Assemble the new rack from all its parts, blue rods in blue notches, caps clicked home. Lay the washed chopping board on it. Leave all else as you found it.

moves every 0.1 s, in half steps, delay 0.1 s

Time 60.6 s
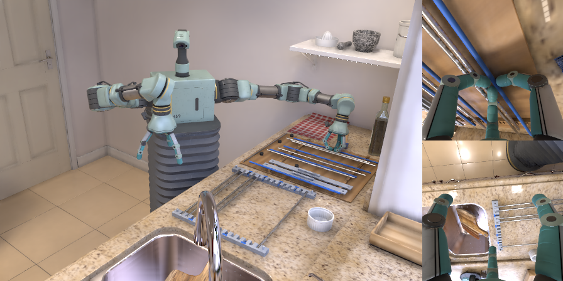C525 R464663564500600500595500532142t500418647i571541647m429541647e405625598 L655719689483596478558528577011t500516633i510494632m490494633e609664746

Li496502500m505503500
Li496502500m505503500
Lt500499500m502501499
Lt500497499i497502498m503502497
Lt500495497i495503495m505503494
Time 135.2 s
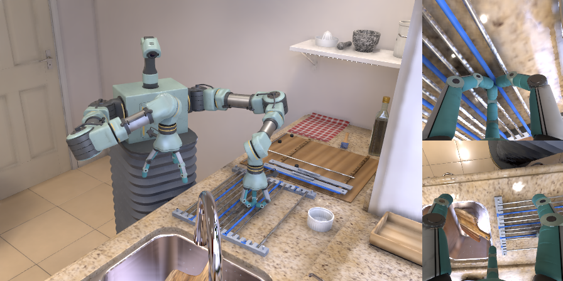C525 R469676556500600500595500530142t500418647i571541647m429541647e406641536 L548720571504600498583495444004t500515632i506496633m494496632e568640635

hold
Li493504494
Lt500497498i497502496m502502496
Lt500501500i505498499m495498499
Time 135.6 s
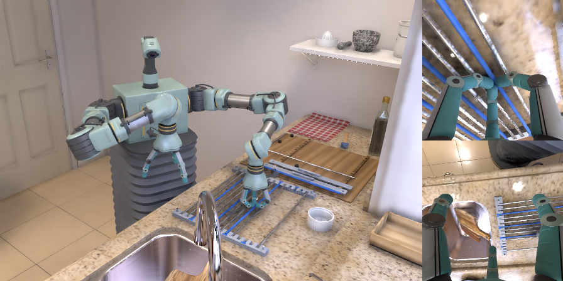C525 R469676556500600500595500530142t500418647i571541647m429541647e406641536 L547720571504600497583495444004t500515632i506496633m494496632e569641636

Lt500504500i510495500m490495500
Lt500505501i510495501m490495501
Li508495501m492496502
Lm496498501
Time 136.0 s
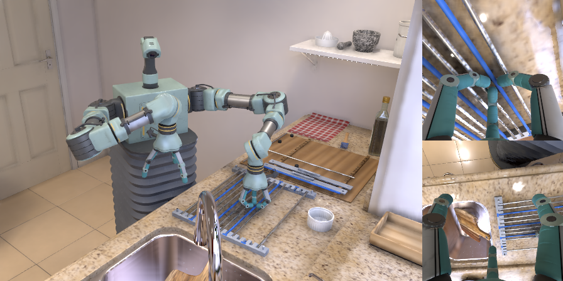C525 R469676556500600500595500530142t500418647i571541647m429541647e406641536 L547721571504600497583495444016t500518632i513493632m487492632e569641636

Li503498500
L498494504m498499500
L498472504
L500444507500498500500i501499501
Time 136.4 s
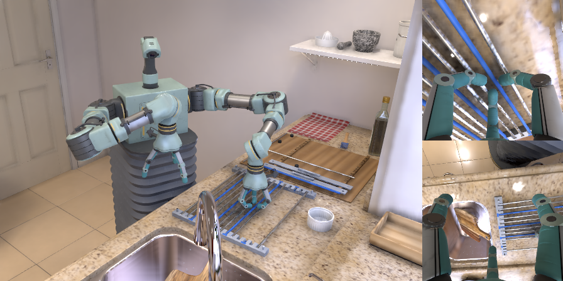C525 R469676556500600500595500530142t500418647i571541647m429541647e406641536 L547720571504600497583495444023t500520633i517490632m483491633e569641636

L517416522500490500500m500499500
L535408546500478500500i499500500m501500500
L557424570498464501500
L573452588498454501500e536476593
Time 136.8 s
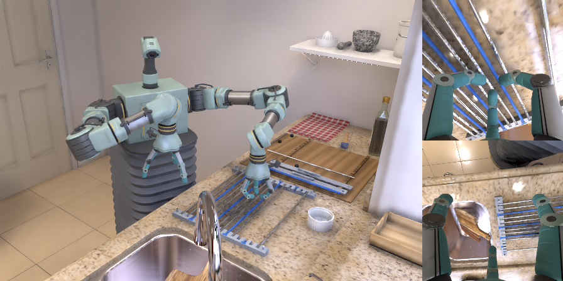C525 R469676556500600500595500530142t500418647i571541647m429541647e406641536 L550709574504600497586495449024t500520633i518490633m483490633e570635640

L581476599500448503500
L584490602501446502500
L585496604501446502500
L584498602501446502500
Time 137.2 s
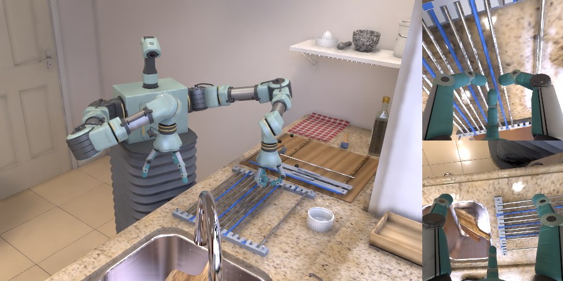C525 R469676556500600500595500530142t500418647i571541647m429541647e406641536 L562705588504600498596496473024t500520633i517490632m483490633e575632655

L584498602501446502500
L583498605501444502500
L585496604501444502500
L583498605500444503500
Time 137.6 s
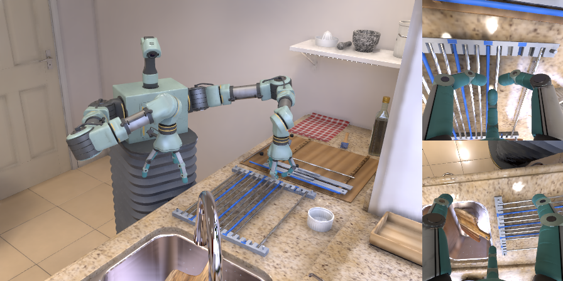C525 R469676556500600500595500530142t500418647i571541647m429541647e406641536 L575705604503600499600497501024t500520633i517490632m483490633e579635672

L584498602500446503500
L584498602501446502500
L584498602501446502500
L582496603501446502500e492516582
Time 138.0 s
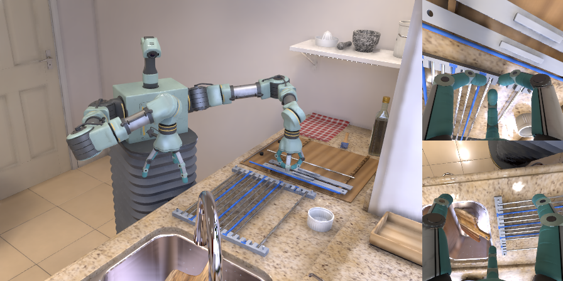C525 R469676556500600500595500530142t500418647i571541647m429541647e406641536 L588706619502600499596499529024t500520633i517490632m483490633e580638688

L582496603500446500500
L582496603500446500500
L582498603500446500500
L584500602501446502500
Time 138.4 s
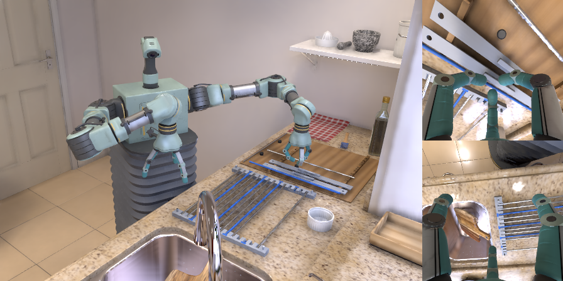C525 R469676556500600500595500530142t500418647i571541647m429541647e406641536 L600705634501600500584499554024t500520633i517490632m483490633e578641701

L584510602501446502500
L577524597501448502500
L557546574501460502500
L535560549
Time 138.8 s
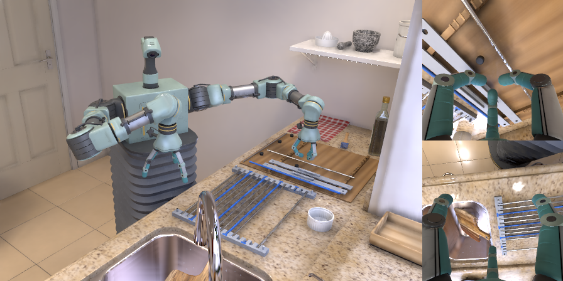C525 R469676556500600500595500530142t500418647i571541647m429541647e406641536 L613708649500600500566500575024t500520633i517490632m483490633e576646710

L516550523500488500500
hold
hold
hold
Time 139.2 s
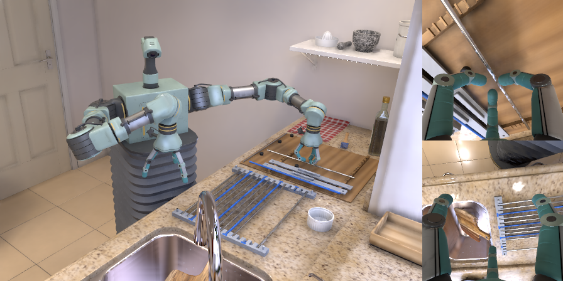C525 R469676556500600500595500530142t500418647i571541647m429541647e406641536 L616715654499600500560500580024t500520633i517490632m483490633e576649712

hold
hold
L496504501
L497512500
L497518500
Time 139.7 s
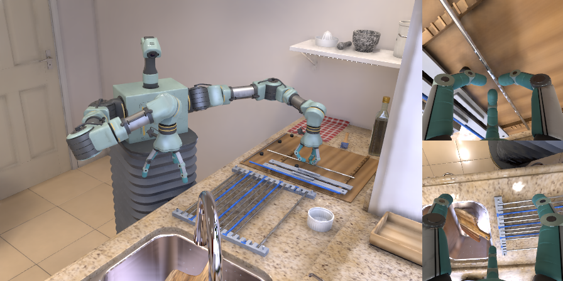C525 R469676556500600500595500530142t500418647i571541647m429541647e406641536 L616716654499600500560500580024t500520633i517490632m483490633e576649712

L497518500
hold
hold
L496500501
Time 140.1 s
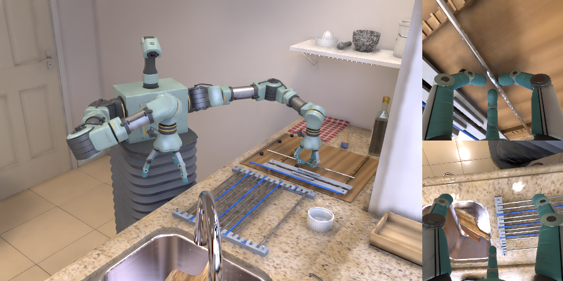C525 R469676556500600500595500530142t500418647i571541647m429541647e406641536 L616719654499600500560500580024t500520633i517490632m483490633e576649711

hold
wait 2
Lt500496500i497502500m503502500
Lt500495500i496503500m504503500
Lt500495500
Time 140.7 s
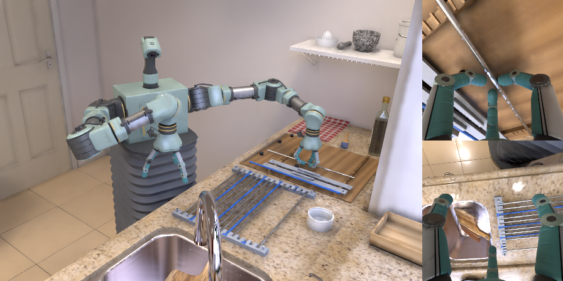C525 R469676556500600500595500530142t500418647i571541647m429541647e406641536 L616719654499600500560500580021t500518633i516491632m484491633e576649711

Lt500498500i496503500m504502500
Lt500501499i496502500m504502500
Li496502500m504502500
Li495502500m504503500
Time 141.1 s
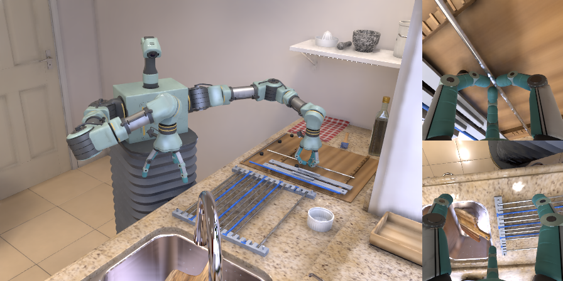C525 R469676556500600500595500530142t500418647i571541647m429541647e406641536 L616719654499600500560500580012t500516633i511494633m489494633e576649711

Li496502500m504503500
Li496502500m504502500
Li496503500m505502500
Lt500498499i498501498m502501498
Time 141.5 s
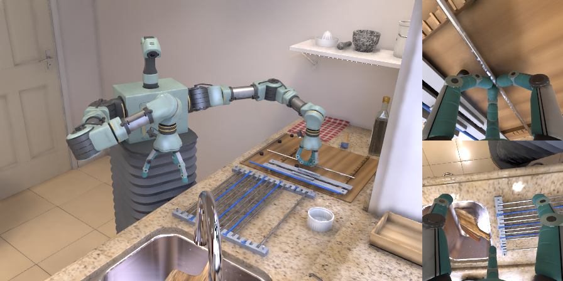C525 R469676556500600500595500530142t500418647i571541647m429541647e406641536 L616719653499600500560500580007t500517632i507496633m493496633e576649711

Lt500496498i496502496m504502496
Lt500494497i494503493m506503493
hold
L498492501t500495498i493504495m507504495
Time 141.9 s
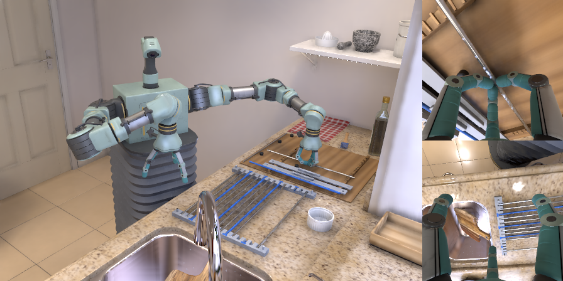C525 R469676556500600500595500530142t500418647i571541647m429541647e406641536 L616719654499600500560500580004t500515632i506496631m494496631e576649711

L498468501
L495442496500502500500
L479420473500512500500
L460416448500526503500
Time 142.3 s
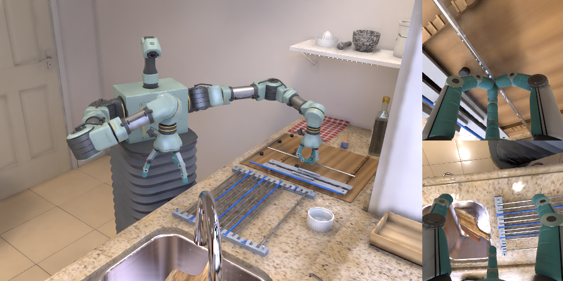C525 R469676556500600500595500530142t500418647i571541647m429541647e406641536 L616715653499600500560500580004t500515632i506496632m494497632e576649712

L442434421500540503500e513458447
L432458406499548506500e516460432
L428478397499552506500e516462422
L425490393500552507500e514468416
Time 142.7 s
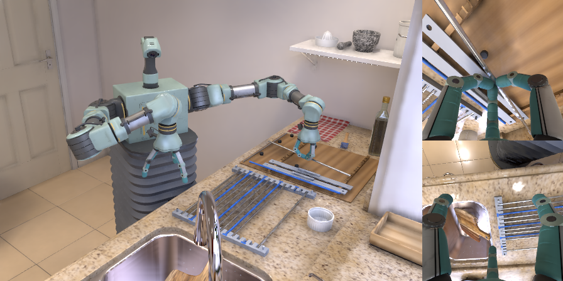C525 R469676556500600500595500530142t500418647i571541647m429541647e406641536 L609706642498600500574502567004t500515632i506496632m494496632e577644707

L423496393499554508500e512470410
L423496393498554507500
L423496393498554507500
L423496393498554507500
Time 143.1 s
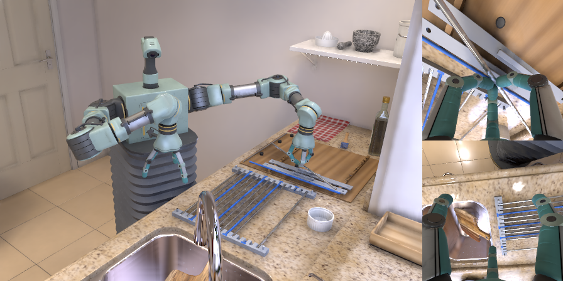C525 R469676556500600500595500530142t500418647i571541647m429541647e406641536 L598705626494600501590505544004t500515632i506496632m494496632e579640694

L423496390498554507500
L423498390499554508500
L423496390498554507500
L424496392498554507500
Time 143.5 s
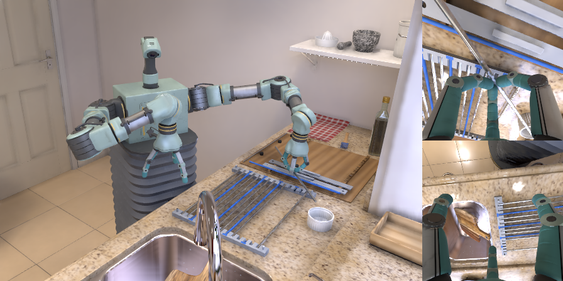C525 R469676556500600500595500530142t500418647i571541647m429541647e406641536 L587705609491600502598509517004t500515632i506496632m494496632e580637679

L423496393498554507500
L423496393498554507500
L421498391498554507500
L421496391498554507500
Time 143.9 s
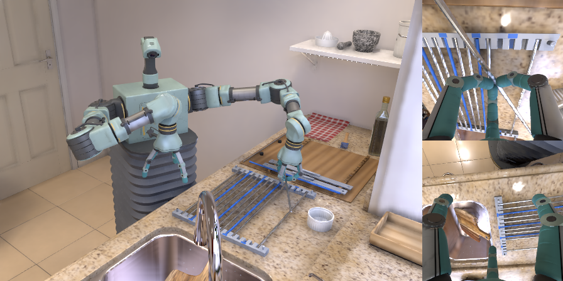C525 R469676556500600500595500530142t500418647i571541647m429541647e406641536 L576705593488599505599512489004t500515632i506496632m494496632e578635662

L421498391498554507500
L424500392498554507500
L423512393498554507500
L427526399499550506500
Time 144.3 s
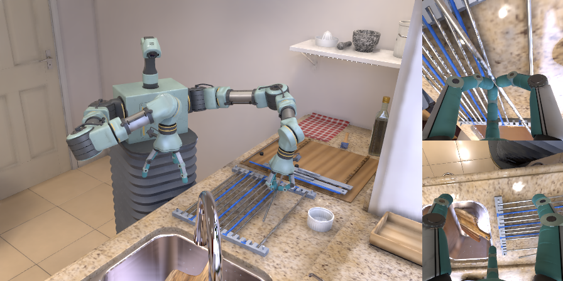C525 R469676556500600500595500530142t500418647i571541647m429541647e406641536 L566706576486599507591516462004t500515632i506496632m494496632e572635644

L444548424498538504500
L465560454
L483552481498510501500
hold
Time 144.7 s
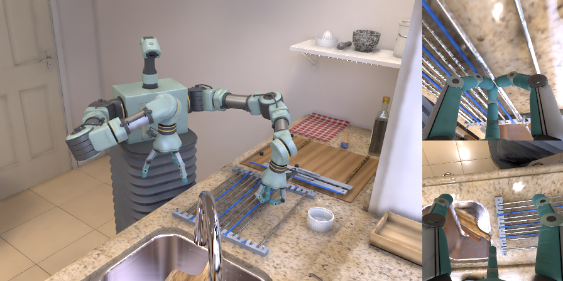C525 R468677556500600500595500530142t500418647i571541647m429541647e406641536 L558713564486598510582517445004t500515632i506496632m494496632e564639629

L498512501
hold
hold
hold
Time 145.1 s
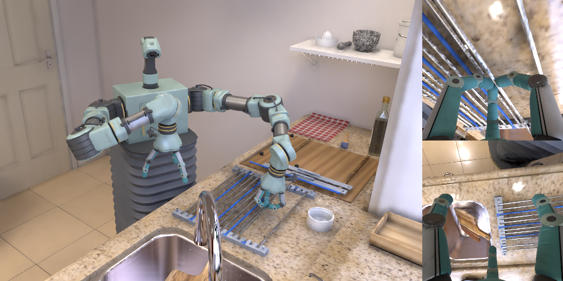C525 R469676556500600500595500530142t500418647i571541647m429541647e406641536 L557716564485598510581518445004t500515632i506496632m494496632e564642628

hold
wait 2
L499498506
hold
hold
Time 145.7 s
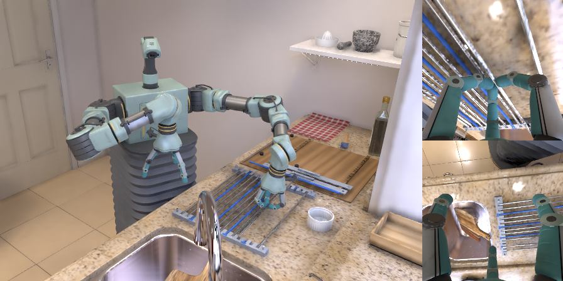C525 R469676556500600500595500530142t500418647i571541647m429541647e406641536 L558716564485598510581518445004t500515632i506496632m494496632e564642628

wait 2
L496504501498502501500
L496512501497502502500
L496518501495502504500
L497516502
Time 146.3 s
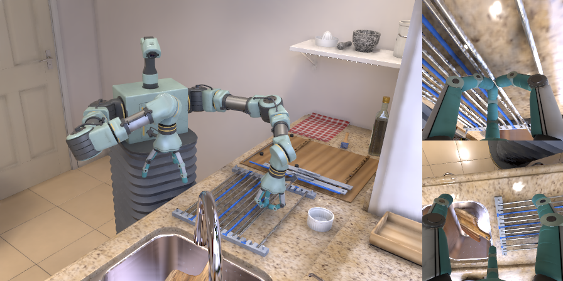C525 R469676556500600500595500530142t500418647i571541647m429541647e406641536 L557716564485598509581518444004t500515632i506496632m494496632e564643628

L499512506
L500506507
L500506507502500499500
L499504506
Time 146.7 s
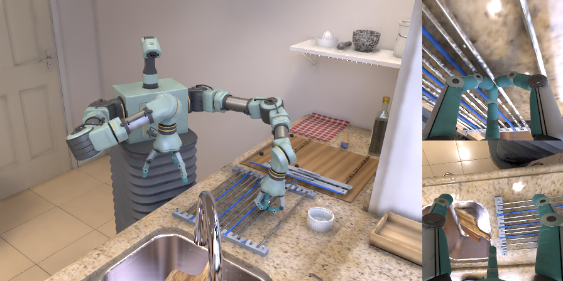C525 R469676556500600500595500530142t500418647i571541647m429541647e406641536 L557719564484598508581518443004t500515632i506496632m494496632e565645629

L500506503503500498500
L498504501
L498502501
hold
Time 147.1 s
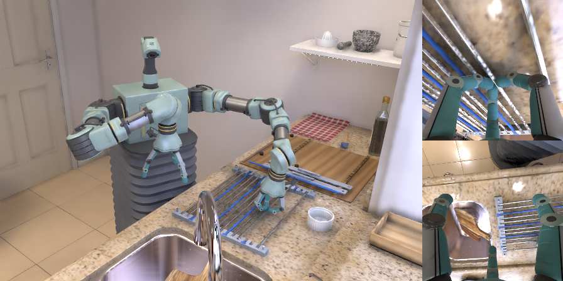C525 R469676556500600500595500530142t500418647i571541647m429541647e406641536 L558720565484598509581518444004t500515632i506496632m494496632e565645629

hold
Li496503496m505503496
Lt500500499i502500498m499499498
Lt500503500i509496500m492495500
Lt500505501i511495501m489494501
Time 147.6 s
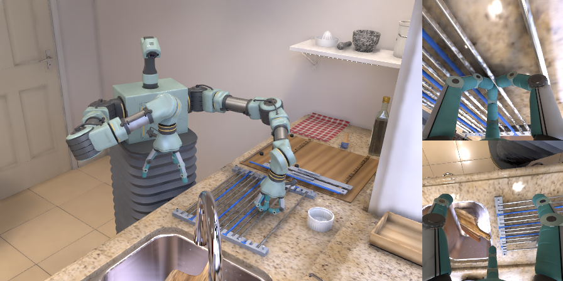C525 R469676556500600500595500530142t500418647i571541647m429541647e406641536 L558720565485598509581518444004t500515632i506496631m494496632e564645628

L497498502i510495502
hold
Li502499500m498499500
hold
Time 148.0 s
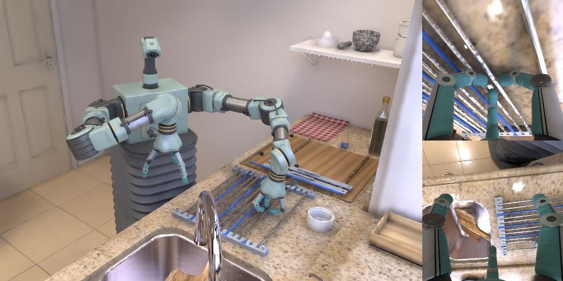C525 R469676556500600500595500530142t500418647i571541647m429541647e406641536 L558721565485598509581518444023t500519632i517491633m484490633e564645628

L498482504
L498454504
L505426519
L514406547500500497500
L526414583499500496500
